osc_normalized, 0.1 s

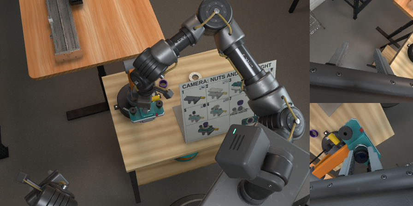R 494 -144 266, 0 0 -100, -52 86 0, 30. L 547 292 357, 64 -7 -77, -10 -99 0, 60. Base. Camera 125 286 1308, 29 -39 -87, -79 -61 0

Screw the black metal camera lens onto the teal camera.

[0.000, 0.000, 0.000, 0.001, 0.000, -0.042, 1.00, 0.000, 0.000, 0.000, 0.000, 0.000, 0.000, -0.09, 0.000, 0.000, 0.000]
